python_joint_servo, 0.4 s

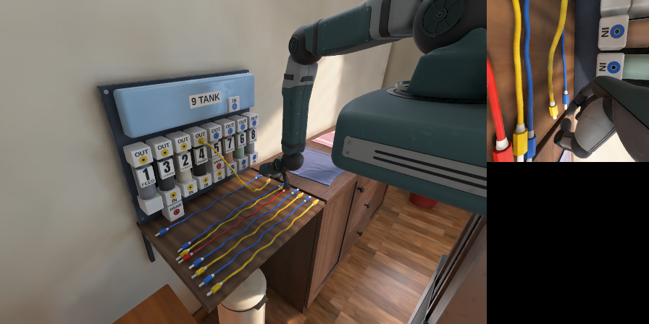R joints 22 89 93 -56 -57, 553 -217 35, 23 -63 -74, 94 35 0, 1, tips 18 35 104, 19 59 106, 6 43 73. Torso joints 920. Camera 13 476 550, 64 -62 -45, -70 -71 -2
arm.servo_j([0.378, 1.548, 1.622, -0.970, -0.989])
arm.gripper.move(0.001)
arm.move_thumb(0.018, 0.035, 0.104)
arm.move_index(0.019, 0.059, 0.106)
arm.move_middle(0.006, 0.043, 0.073)
torso.move(0.920)

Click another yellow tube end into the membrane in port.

arm.servo_j([0.359, 1.625, 1.509, -0.930, -0.984])
arm.gripper.move(0.010)
arm.move_thumb(0.018, 0.029, 0.106)
arm.move_index(0.018, 0.065, 0.108)
arm.move_middle(0.006, 0.044, 0.074)
